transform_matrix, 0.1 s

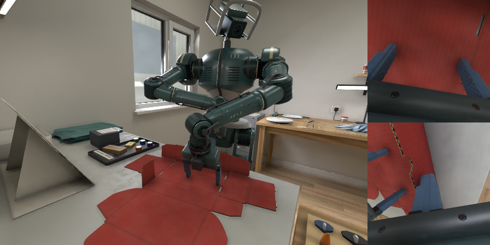R 361 39 859, 43 1 -90, -90 0 -43, 0. L 482 51 817, -32 0 -95, -1 100 0, 95. Base. Camera 988 218 1127, -88 -42 -22, -44 90 2
right matrix: 0.003 -0.901 0.434 0.361 -1.000 0.001 0.011 0.039 -0.010 -0.434 -0.901 0.859; gripper: 0.000
left matrix: -0.947 -0.013 -0.321 0.482 -0.012 1.000 -0.005 0.051 0.321 -0.001 -0.947 0.817; gripper: 0.095
base: 0.000 0.000 0.000

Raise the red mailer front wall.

right matrix: 0.000 -0.900 0.437 0.389 -1.000 0.004 0.006 0.039 -0.007 -0.437 -0.900 0.853
left matrix: -0.942 -0.014 -0.336 0.478 -0.012 1.000 -0.007 0.052 0.336 -0.003 -0.942 0.807; gripper: 0.096
base: 0.000 0.000 0.001
